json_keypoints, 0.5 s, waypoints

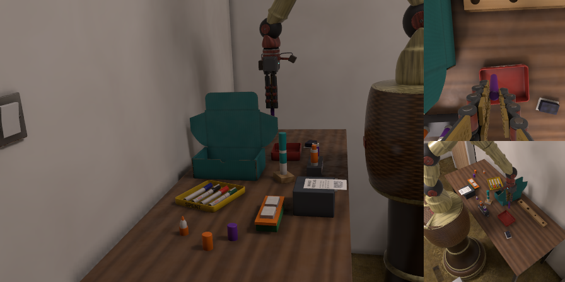R 518 -215 222, 1 -1 -100, -6 -100 1, 13. Base. Camera 354 1453 531, 23 -94 -26, -97 -22 -7
{"arm": {"points": [516.8, -214.7, 342.3, 519.3, -199.1, 222.3, 517.3, -231.9, 222.4]}, "base": [0.0, 0.0, 0.000]}

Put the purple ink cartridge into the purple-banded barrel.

{"arm": {"points": [370.2, -73.4, 369.3, 371.7, -58.5, 249.3, 369.9, -88.1, 249.3]}, "base": [0.2, 0.0, 0.000]}
